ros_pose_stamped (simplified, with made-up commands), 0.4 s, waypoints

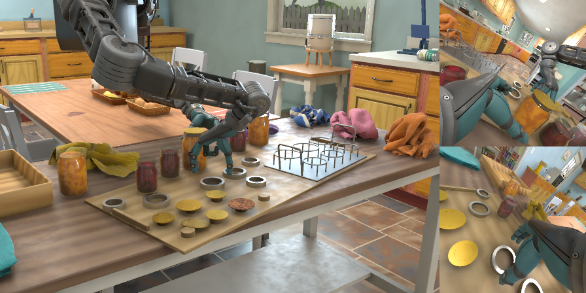R 408 -321 59, 0 0 -100, -99 10 0, 79, tips 15 0 125, 24 94 126, 6 94 126, -10 40 66. L 342 -126 85, -9 -89 -44, -99 11 -1, 95, tips 15 8 124, 21 -102 125, 4 -102 125, -13 -103 122. Base. Camera 607 -1502 496, -14 94 -30, 99 15 1
right_pose: {position: {x: 0.4081, y: -0.3208, z: 0.0587}, orientation: {x: 0.670, y: -0.742, z: 0.000, w: 0.001}}
right_gripper: {position: 0.0795}
right_thumb: {thumb_x: 0.0147, thumb_y: -0.0003, thumb_z: 0.1247}
right_index: {index_x: 0.0236, index_y: 0.0942, index_z: 0.1256}
right_middle: {middle_x: 0.0061, middle_y: 0.0941, middle_z: 0.1255}
right_ring: {ring_x: -0.0098, ring_y: 0.0404, ring_z: 0.0661}
left_pose: {position: {x: 0.3417, y: -0.1260, z: 0.0851}, orientation: {x: 0.564, y: -0.634, z: 0.357, w: 0.391}}
left_gripper: {position: 0.0952}
left_thumb: {thumb_x: 0.0150, thumb_y: 0.0082, thumb_z: 0.1242}
left_index: {index_x: 0.0211, index_y: -0.1020, index_z: 0.1253}
left_middle: {middle_x: 0.0040, middle_y: -0.1020, middle_z: 0.1253}
left_ring: {ring_x: -0.0125, ring_y: -0.1029, ring_z: 0.1216}
base: {forward: 0.0000, left: 0.0000, turn_left: 0.000}

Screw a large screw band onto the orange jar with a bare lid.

right_pose: {position: {x: 0.4073, y: -0.3201, z: 0.0268}, orientation: {x: 0.670, y: -0.742, z: 0.000, w: 0.001}}
right_gripper: {position: 0.0794}
right_thumb: {thumb_x: 0.0148, thumb_y: -0.0010, thumb_z: 0.1247}
right_index: {index_x: 0.0235, index_y: 0.0947, index_z: 0.1255}
right_middle: {middle_x: 0.0060, middle_y: 0.0949, middle_z: 0.1250}
right_ring: {ring_x: -0.0099, ring_y: 0.0403, ring_z: 0.0658}
left_pose: {position: {x: 0.3371, y: -0.1763, z: 0.0635}, orientation: {x: 0.564, y: -0.634, z: 0.357, w: 0.391}}
left_gripper: {position: 0.0951}
left_thumb: {thumb_x: 0.0151, thumb_y: 0.0084, thumb_z: 0.1247}
left_index: {index_x: 0.0211, index_y: -0.1015, index_z: 0.1253}
